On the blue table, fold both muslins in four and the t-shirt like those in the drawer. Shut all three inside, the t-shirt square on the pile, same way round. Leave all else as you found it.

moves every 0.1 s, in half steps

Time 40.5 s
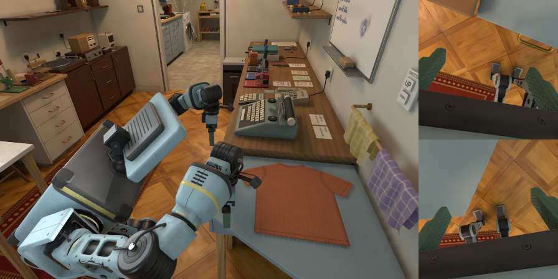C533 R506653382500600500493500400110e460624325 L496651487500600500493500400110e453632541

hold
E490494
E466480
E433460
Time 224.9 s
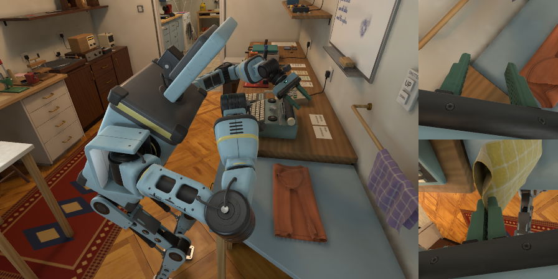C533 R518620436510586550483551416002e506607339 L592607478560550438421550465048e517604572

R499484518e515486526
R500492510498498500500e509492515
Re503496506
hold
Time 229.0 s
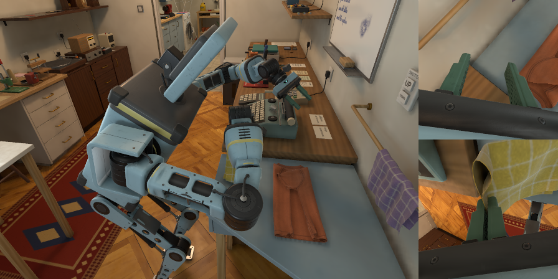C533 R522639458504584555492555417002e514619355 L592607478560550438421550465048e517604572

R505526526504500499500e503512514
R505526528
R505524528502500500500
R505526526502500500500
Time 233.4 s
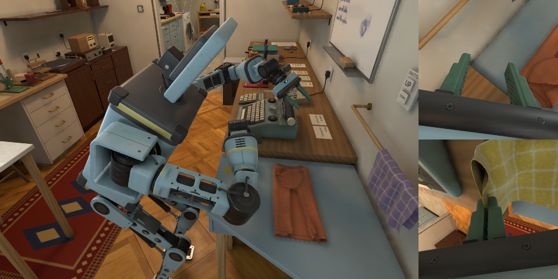C533 R527657482512574566487567427002e514634371 L592607478560550437421550465048e517604572

R495520483502502500500
R495520483502502500500
R494520481504504499500
R496518478
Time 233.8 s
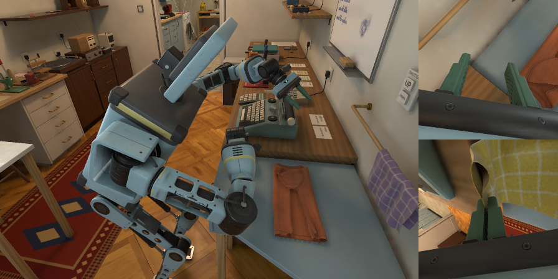C533 R526661478514572568486569429002e512638366 L592607478560550437421550465048e517604572

R496518478504502499500
R496518478
R494516479504502499500e487508472
R494516481
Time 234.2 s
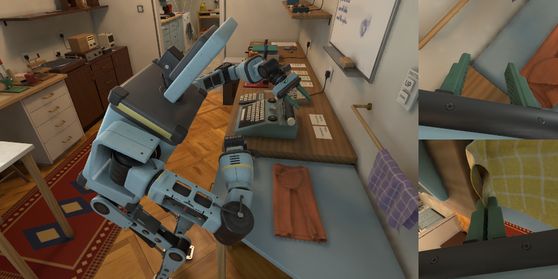C533 R525665473515570569485571431002e509641360 L592607478560550437421550465048e517604572

R494518479504502501500
R496518478
R496516478504500499500
R496516480
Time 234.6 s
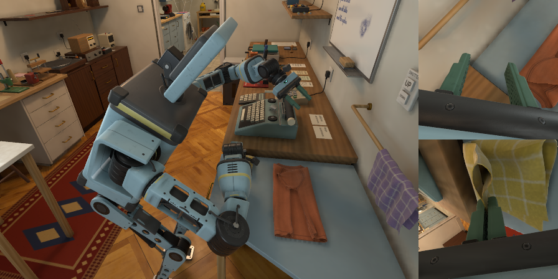C533 R524669468516569571485573433002e505644354 L592607478560550437421550465048e517604572

R496516480504502499500
R495514483
R497510486
R498508490502500500500
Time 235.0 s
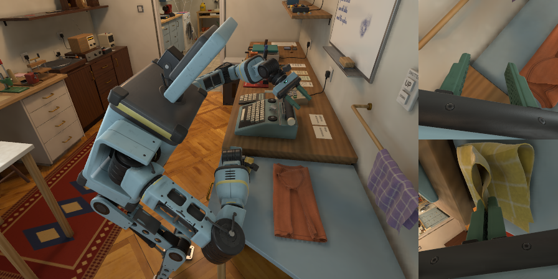C533 R523672465516567572485574435002e501646350 L592607478560550438421550465048e517604572

R499506494
hold
hold
R500500498
R499502496502500500500
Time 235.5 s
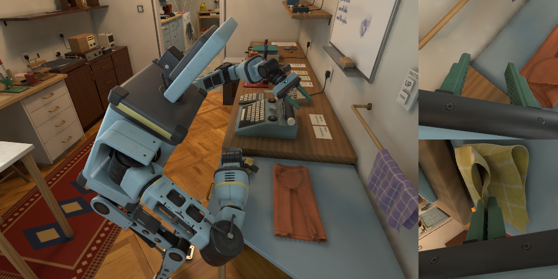C533 R523672464516567573485575435002e500647349 L592607478560550438421550465048e517604572

R499504492
R496506491502500500500
R496506491504500499500
R498506490
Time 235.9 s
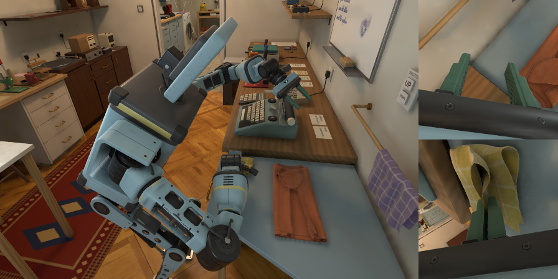C533 R522673462517565574485576437002e498648347 L592607478560550437421550465048e517604572

R499504492502500500500
R499504496502500500500
R500502498
hold
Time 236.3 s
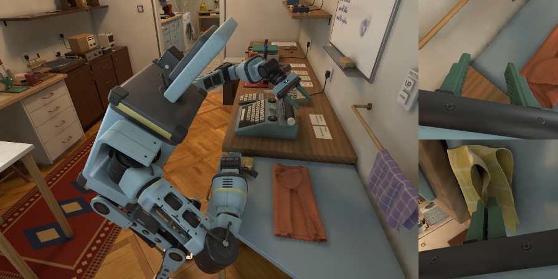C533 R522674461517564575485577438002e496648345 L592607478560550438421550465048e517604572

hold
R500500500500500500511
hold
hold
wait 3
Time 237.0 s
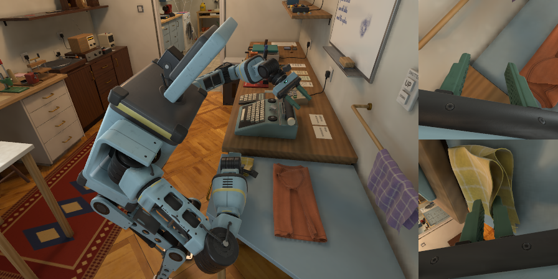C533 R522674461517564575485577438013e496648345 L592607478560550438421550465048e517604572

R499500494
R498498488
R494496481
R493494475
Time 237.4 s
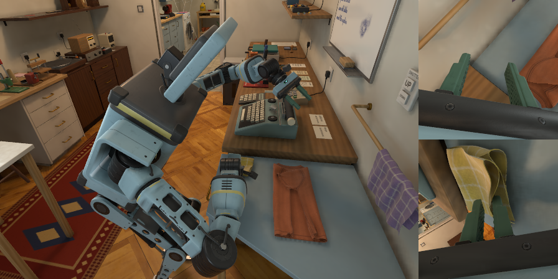C533 R521674458517564575485577438013e495648343 L592607478560550437421550465048e517604572

R495492472e489484474
R495490472e491482473
R493488473
R495488472
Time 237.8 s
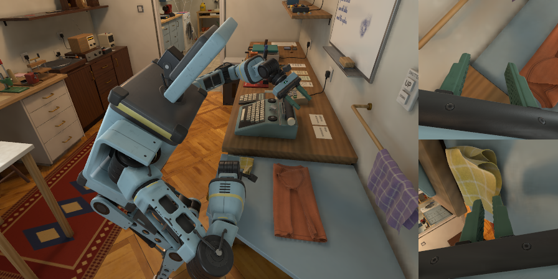C533 R520671452517564575485577438013e492645337 L592607478560550437421550465048e517604572

R499486472497502496500
R499486472497502494500
R499486472495502495500
R501486471495502493500
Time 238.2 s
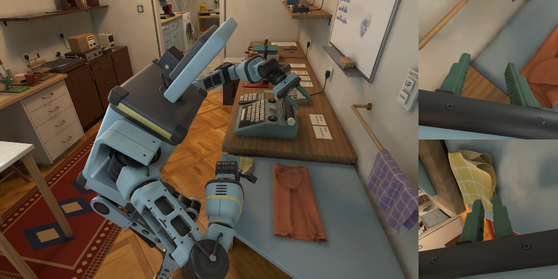C533 R519668445521566573487575436013e490642332 L592607478560550437421550465048e517604572

R503486473495502493500
R503486471495502493500
R505486471495502493500
R505488473495504493507
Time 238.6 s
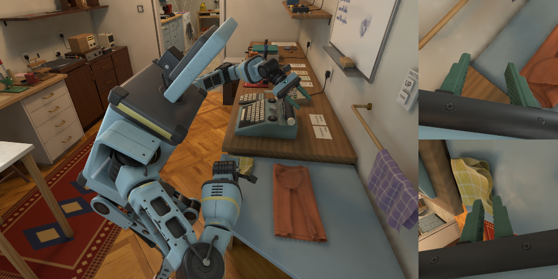C533 R520665439526567569490573433014e487638327 L592607478560550437421550465048e517604572

R505486473495504493500e490478481
R505486471495502493500
R505486471495502493500
R507486472495502493500
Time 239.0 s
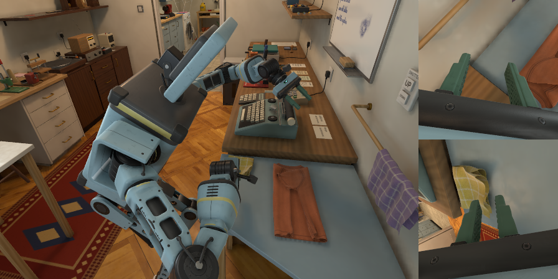C533 R521662432531568566493571430020e484634323 L592607478560550437421550465048e517604572

R509486472495502493500
R509486472495504493500
R509486472495504493500
R509486472495502493506
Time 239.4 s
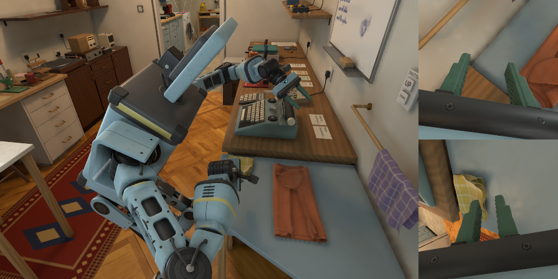C533 R523658426536569562495568427020e481630319 L592607478560550437421550465048e517604572

R511486471495502493500
R513484471495502493500
R513484473495504493500
R513486473495504493500
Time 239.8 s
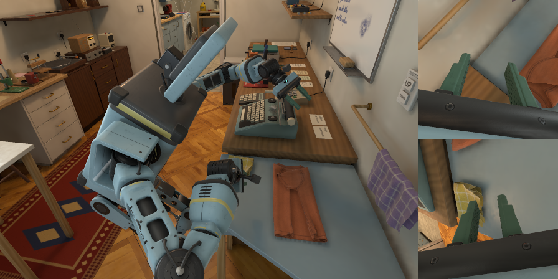C533 R526655420542570559497565424026e477627316 L592607478560550437421550465048e517604572

R513486473495502493500
R514486475495502493504
R513490481495502495500
R508492488497502496500
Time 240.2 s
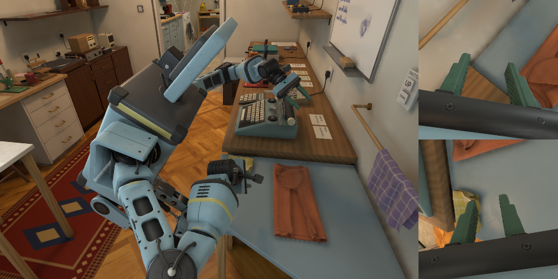C533 R529652415546570555499563422030e475624314 L592607478560550438421550465048e517604572

R505496493
hold
hold
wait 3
R501498494495496497500
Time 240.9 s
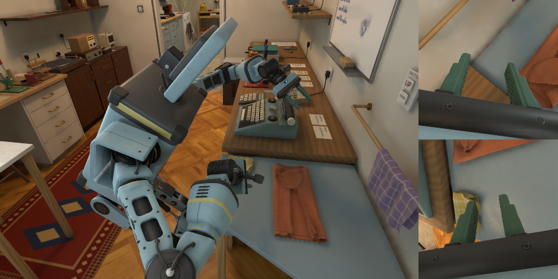C533 R529652414546570555499563422030e474624313 L592607478560550438421550465048e517604572

R501496486490494492500 L500500498
R502494479487492486500e488482490 L501500494
R503494475485490485500e483480487 L500502492
R507492470483488483500e482482489 L502504489
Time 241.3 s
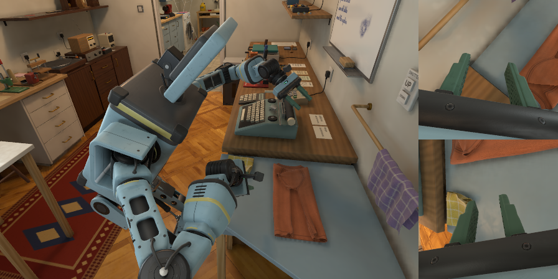C533 R529651410549570551509555417030e472620311 L592607477560550438421550465048e517604571

R511492470480486481500e481482487 L503504485
R514492467480486479500 L505506483
R516492466480488479507 L506506480
R518492466480488479500 L506508478e512494488
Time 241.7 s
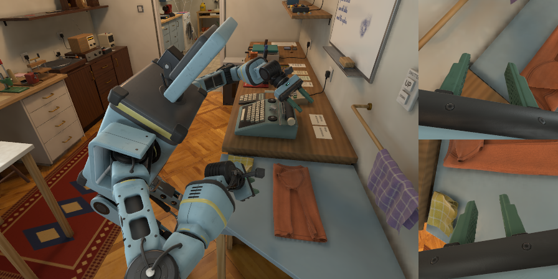C533 R532649403555570546525539411038e467617309 L593608474560550437421550465048e520604569

R522492465480486479500 L508510476
R524492465480486481500 L507510474
R526492467480488481500 L509512474
R528490466480488479500 L511510471
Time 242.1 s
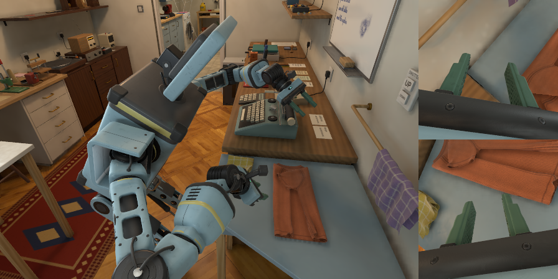C533 R537647395560568541539520410037e463614307 L595610468560550437421550465048e523604565

R528490466482486479500 L511512470
R532490465482486479500 L510514468
R534490465480488479507 L512514467
R534490465480488481500 L512514467
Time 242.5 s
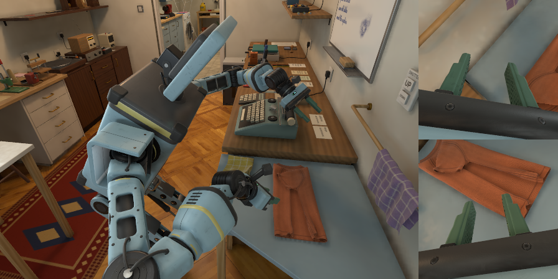C533 R544645387567564538550499413038e460613306 L597613461560550438421550465048e528605560

R534490467480488481500 L512514465
R538490466480488479500 L513516463
R540490466480486479500 L513516463
R540490464480486479500 L513516463e519502472
